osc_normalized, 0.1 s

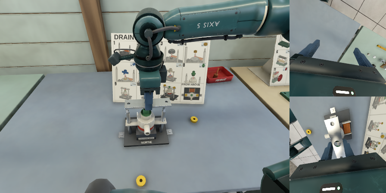R 405 -115 969, 0 -1 -100, 98 -21 0, 33. L 402 348 1014, 0 0 -100, 0 100 0, 110. Base. Head -16 42. Camera 110 -22 1265, 72 -20 -67, -27 -96 0

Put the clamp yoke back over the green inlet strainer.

[0.002, 0.005, -0.006, 0.000, 0.000, 0.000, 0.98, 0.000, 0.000, 0.000, 0.000, 0.000, 0.000, -1.00, 0.000, 0.000, 0.000, 0.000, 0.000]
